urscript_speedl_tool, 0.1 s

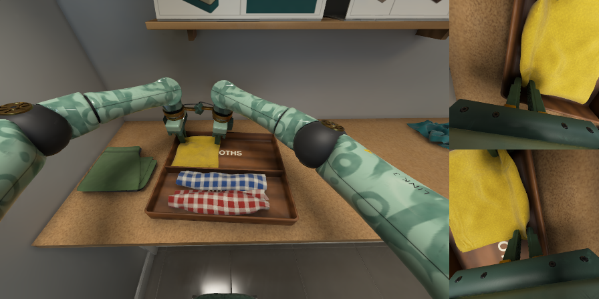R -30 414 459, -15 98 12, 5 -11 99, 14. L -171 412 465, 0 99 11, -4 11 -99, 14. Base. Head 0 46. Camera 1266, 0 72 70, 100 0 0

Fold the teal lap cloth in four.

speedl(in_tool([0.005, 0.021, -0.069, -0.06, -0.01, 0.00]), a=5) # right
rq_move(213) # right
speedl(in_tool([-0.006, -0.022, -0.073, 0.11, 0.00, 0.01]), a=5) # left
rq_move(213) # left
set_base([0.000, 0.000, 0.00])
set_head([0.00, 0.00])
